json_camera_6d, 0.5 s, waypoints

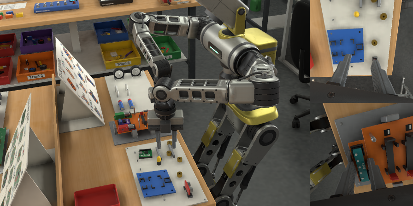R 37 43 1637, 5 85 53, -97 16 -18, 24. L 38 136 1296, 5 85 53, 100 -3 -4, 38. Base. Camera 948, -5 -85 -53
{"right": {"position": [0.037, 0.043, 1.637], "rotation": [0.236, 0.501, -0.833, -0.971, 0.165, -0.175], "gripper": 0.024}, "left": {"position": [0.038, 0.136, 1.296], "rotation": [0.020, -0.527, 0.849, 0.999, -0.030, -0.042], "gripper": 0.038}, "base": [0.000, 0.000, 0.000]}

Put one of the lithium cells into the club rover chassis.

{"right": {"position": [-0.006, -0.028, 1.641], "rotation": [0.236, 0.499, -0.834, -0.971, 0.165, -0.176], "gripper": 0.024}, "left": {"position": [0.039, 0.136, 1.296], "rotation": [0.026, -0.528, 0.849, 0.999, -0.026, -0.047], "gripper": 0.038}, "base": [-0.001, 0.000, 0.000]}
